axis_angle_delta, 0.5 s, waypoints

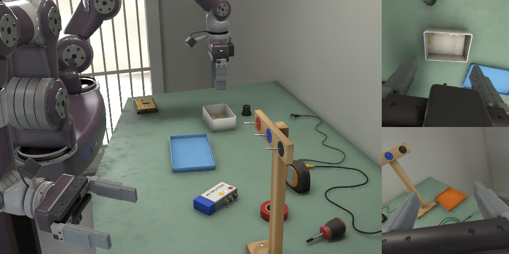R 233 -441 189, 94 -34 -7, -35 -92 -20, 94. L 470 317 148, -1 0 -100, 6 -100 0, 94. Base. Camera 343 -1099 644, 2 91 -42, 100 -4 -4

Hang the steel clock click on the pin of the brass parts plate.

left position: 1.0 -1.2 -5.2; rotation: 0.03 0.13 -0.99 0.5; gripper: 5.4
base: 0.0 0.0 0.0
